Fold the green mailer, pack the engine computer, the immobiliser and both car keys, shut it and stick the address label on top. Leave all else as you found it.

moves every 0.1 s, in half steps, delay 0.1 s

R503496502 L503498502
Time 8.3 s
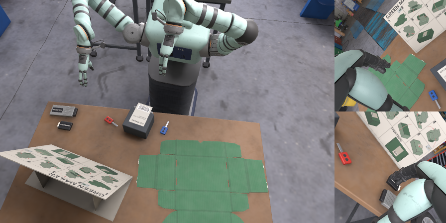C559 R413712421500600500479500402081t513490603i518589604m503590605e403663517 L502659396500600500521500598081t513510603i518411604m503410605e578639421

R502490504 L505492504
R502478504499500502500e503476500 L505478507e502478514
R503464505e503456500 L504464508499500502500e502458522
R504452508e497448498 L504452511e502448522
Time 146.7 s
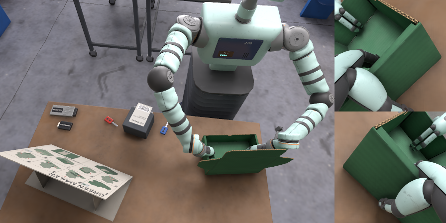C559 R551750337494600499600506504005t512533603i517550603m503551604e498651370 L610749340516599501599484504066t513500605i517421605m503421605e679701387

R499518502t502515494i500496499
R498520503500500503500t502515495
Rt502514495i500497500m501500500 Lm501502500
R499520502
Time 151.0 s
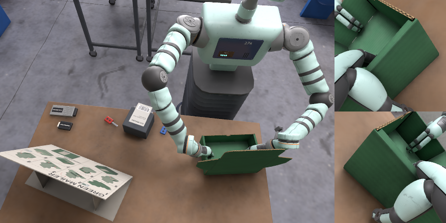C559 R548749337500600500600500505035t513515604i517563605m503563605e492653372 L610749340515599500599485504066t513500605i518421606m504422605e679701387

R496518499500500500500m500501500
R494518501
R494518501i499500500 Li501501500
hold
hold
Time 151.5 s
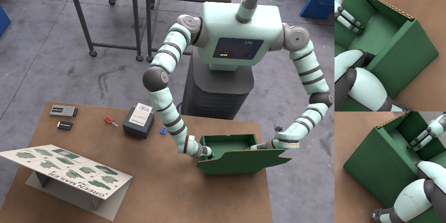C559 R549750337500600499600500505036t513515604i518563605m503564605e493654371 L610749340515599500599485504066t513500605i518421605m503422605e679701387

R496508502t500502500i500497500m500497500 L503510500
R500500503t500505500i500495500m500495500 L503508500i501501500
R504494501500500500500m500495500 L504506501m499501502
R507486501t500504500i500501500m500499500 L504504501
R510486503500500503500t500504500m500501500 Lm499500502
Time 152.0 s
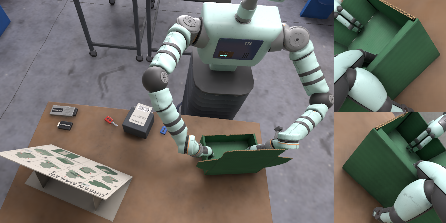C559 R549749337500600500600500505029t513518604i517560605m503560606e493653371 L609749340516599501599484504065t513500605i519422605m504422605e679701387

R509488505501500506500 Li499500500m499499501
R506492502501500506500t500504500
Rt500504500 L504506501
hold
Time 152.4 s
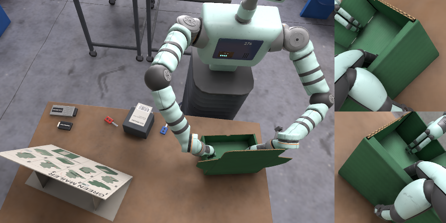C559 R550747337497600500600503505027t513522604i518562605m503562606e496649371 L610749340516599501599484504065t513500605i518422605m503422606e679701387

Rt500503500 Lm499500500
Rt500503500
Rt500503500
Rt500501500
R499498502500500497500t501513496i500490498m500493498
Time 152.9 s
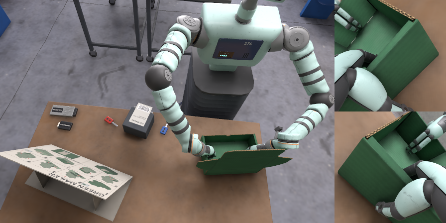C559 R550747337496600500600504505023t513526605i518562605m503562606e496649371 L610749340516599501599484504065t513500605i518422605m503421605e679701387

Rt503527487i500480494m500488496
Rt505537478i499473490m501485494 Lm499500501
Rt504532480i499481492 Li500499500m499498501
R503496502500500497500t504529482i500483493m500493498 Lt500501500
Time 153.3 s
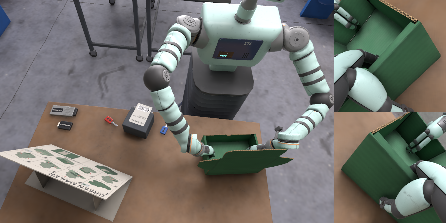C559 R550747337498600500600502505004t513535602i516551603m504552602e495650371 L610749339516599501599483504063t513500605i518423605m503424605e679701387

R502496501t505529482m500493498 Li500497500m499496501
Lm500495501
R500496503501500498500t505531480i498480491m500490496 Lm500495500
Li500497499m500494500
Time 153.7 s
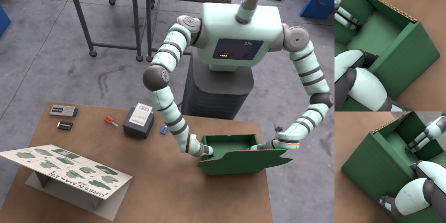C559 R549747337499600500600501505003t514536602i519551603m504552603e494650371 L610749340516599501599484504065t513501605i518423606m503424605e679701387

Lt500500499
R502498501500500497500 Lm500494500
Li500497500
R499496502 Lt500499500m500493500
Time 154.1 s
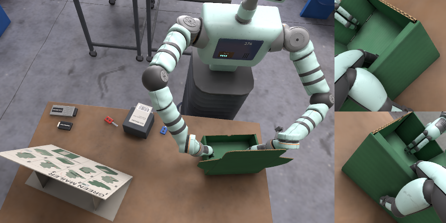C559 R549747337501600500600499505003t513536602i517551604m503552603e493651372 L610749339517599501599483504066t513500604i518421605m503423605e679701387

hold
R499496502500500497500t505530481m501489495 Li500498500m500494501
hold
Lm500495501
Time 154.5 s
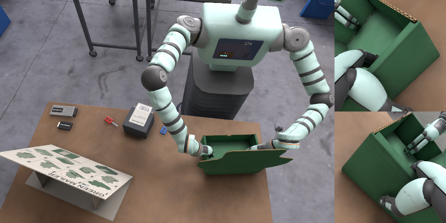C559 R549747337502600500600498505003t513536602i517552604m503552603e492652372 L610749339516599501599484504066t513500604i518421605m503421605e679701387

R499498502501500498500 Li499499500
Li499500500
R499496502500500497500
Li500501500
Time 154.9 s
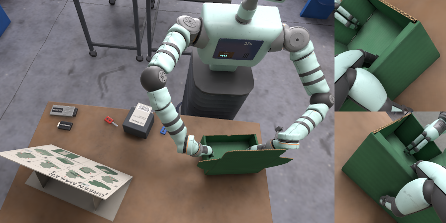C559 R549747337503600500600497505003t513536602i517552604m503552604e492652372 L610749339516599501599484504067t513500604i517420605m503421605e679701387

R497496500
Rt504529481m501488494 Li500502500
R499496502
hold
Rt503527484i500481492
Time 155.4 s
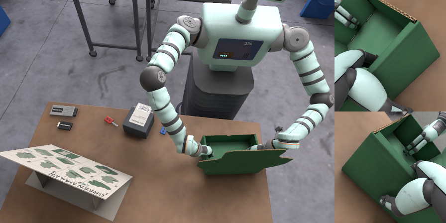C559 R549747337504600500600496505003t513537602i517552604m504552604e491653372 L610749339516599501599484504066t513500604i517421605m503421605e679701387

R499500502t502521489i500485494m500490495 L500508503
R500504500500502500500t501517492i498488496m500492496 L502510501
R500508500t499515493i494490497m500493497 L502512501
R500514500500500503500t499513494i497492497m500494497 L502516501
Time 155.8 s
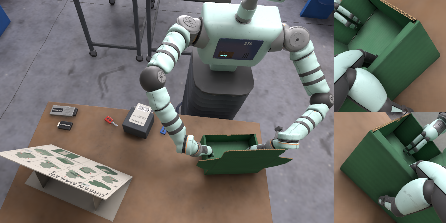C559 R549748337504600500600496505003t515536603i520552604m504552603e491653372 L610749339516599500599484504066t513500604i517422605m504421605e679701387

R498518499501500506500t500512495i499493497 Li501500500
R500522497499500507500t500511496i500494498m500495498 Li501499500
R500524497499500507500t501512495i500493498m500498500
R498524499499500507500i500494498
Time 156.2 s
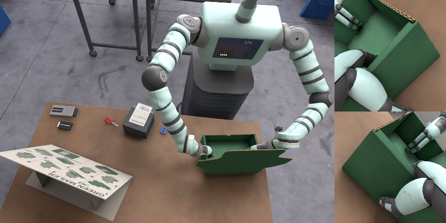C559 R549749337501600500600499504004t513535603i518551604m504552602e493653372 L610749340515599500599485504065t513500604i517422605m503421605e679701387

R498522499499500507500t501512495 Li501499500
R500522500501500506500m500498500
R500522500502500504500 Li502499500
R500522500502500504500t501511496i499495499 Li502498500m500495502
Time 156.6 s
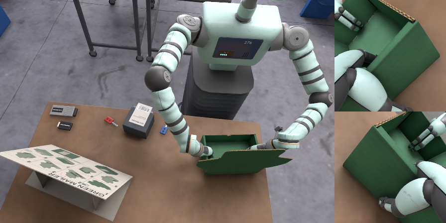C559 R549750337497600499600503504005t514535603i518551603m504552603e495652371 L610749340515599500599485504065t513500604i517422605m503421605e679701387

hold
hold
hold
R498522503500500500500t500506498i500498499m500499500
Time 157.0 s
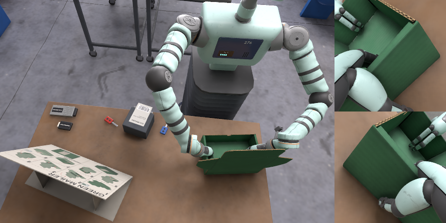C559 R549750337496600499600504504005t513534603i517551604m504552604e496652370 L610749340515599500599485504065t513500604i518421605m503422605e679701387

R496522505501502498500t500501500i501500500m500501500
R496522505502500497500t500499500i500501500
R496522505501500496500t500499500i500502500m500502500 Li500499500
R493522505499500494500t500499499i500503500m500503500
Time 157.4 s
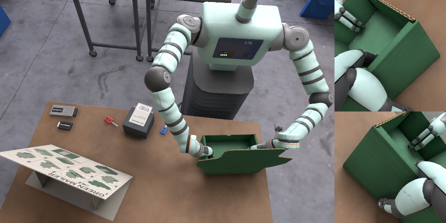C559 R550750337498600500600502504008t513532603i518552604m504553604e495653371 L610749340515599500599485504066t513500604i519421605m503421605e679701387

R492522504499500494500t501498499i500503500m500503500
R492522504501500496500t500489500i500508501m500507501
R492522504501500496500t500486501 Li499500500
Ri500504501m500504501 Lm501495502
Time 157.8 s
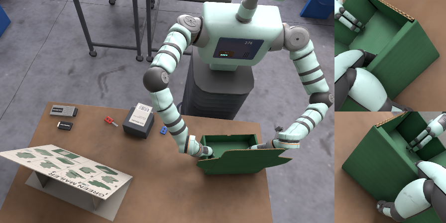C559 R550750338501600500600499503020t513526603i518558604m504558604e493654371 L610749340515599500599485504067t513500604i519420605m503421605e679701387

Rt500494501i500501501
R490522502500498497500t500499501 Li499501500
hold
Ri500501500 Li500501500m500496502
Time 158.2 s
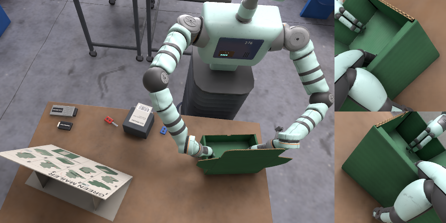C559 R550750338502600500600498504031t513517605i518560605m504560605e493655371 L610749340515599500599485504066t513500604i518421605m504421605e679701387

hold
R489522504
R489520504499500494500
R488520503499500492500
R486520504499500492500
R485518503499500492500
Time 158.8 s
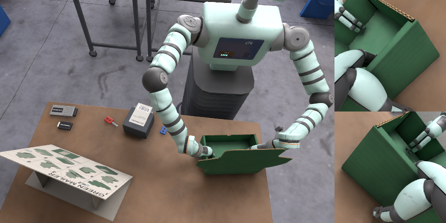C559 R550750338503600500600497504031t513518605i518561605m504560605e492656372 L610749340514599500599486504066t513500604i518421605m504421605e679701387

R485518503500500490500 Lm500497502
R485518503500500490500
R486518502499500492500 Lm500499502
hold
